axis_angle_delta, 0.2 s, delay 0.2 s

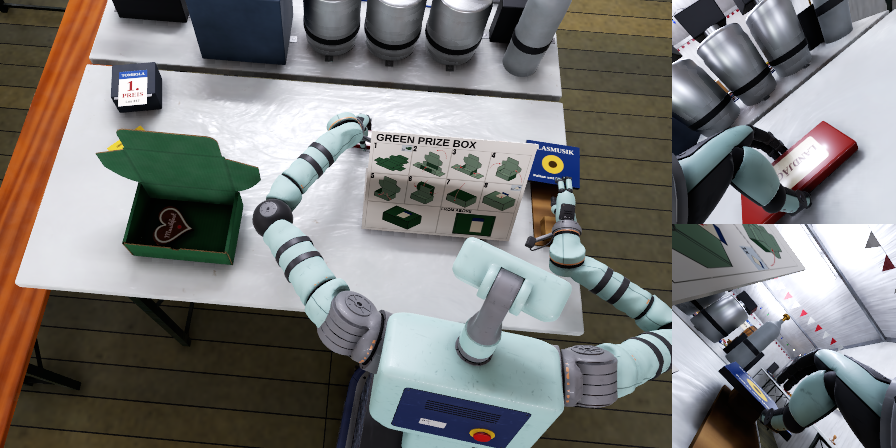R 611 -216 847, 77 2 -64, 64 2 77, 36, tips 13 15 105, 17 64 105, 4 64 105. L 704 290 784, 1 -21 -98, -100 -4 0, 50, tips 13 -8 104, 18 -71 105, 4 -71 105. Base. Camera -145 225 2111, 40 6 -91, 20 -98 2

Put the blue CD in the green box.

right position: 0.0 0.0 0.0; gripper: 3.6; index: 0.0 0.0 0.0; middle: 0.0 0.0 0.0
left position: -0.5 2.5 3.7; rotation: -0.32 0.95 -0.01 0.1; gripper: 3.5; thumb: 0.0 -1.0 -0.1; index: 0.0 0.6 0.0; middle: 0.0 0.5 -0.1
base: 0.0 0.0 0.0
